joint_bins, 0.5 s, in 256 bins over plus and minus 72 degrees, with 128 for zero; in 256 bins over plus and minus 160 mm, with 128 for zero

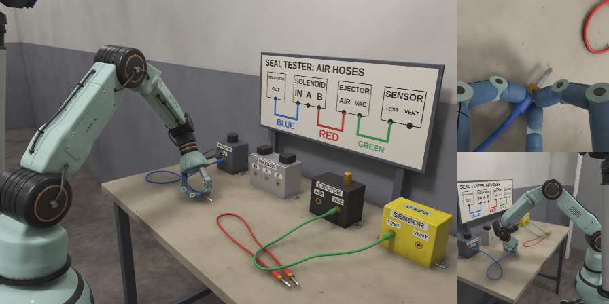R joints -23 32 94 142 -68 20, 455 68 867, -4 -57 -82, -89 -35 29, 10, tips 0 -17 132, 9 5 129, -10 8 131. Torso joints 196. Base. Camera -160 -843 1388, 59 75 -32, 79 -62 0

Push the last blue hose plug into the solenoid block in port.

128 124 127 129 124 125 13 128 128 128 129 129 128 126 128 129 128 128 128 128
